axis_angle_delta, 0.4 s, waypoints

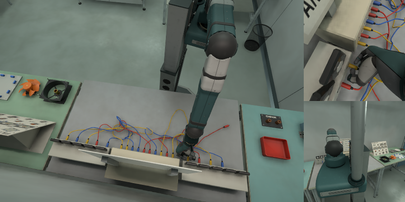R 202 -625 45, 64 -31 -70, -76 -13 -64, 9, tips 17 30 107, 18 65 108, 6 43 72. Base. Camera 68 -780 943, -19 40 -90, 92 39 -1

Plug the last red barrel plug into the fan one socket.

position: -1.7 2.0 2.0; rotation: -0.10 -0.01 -1.00 1.2; gripper: 0.8; thumb: 0.0 0.0 0.0; index: 0.0 -0.1 0.0; middle: 0.0 0.0 0.3
base: 0.0 0.0 0.0
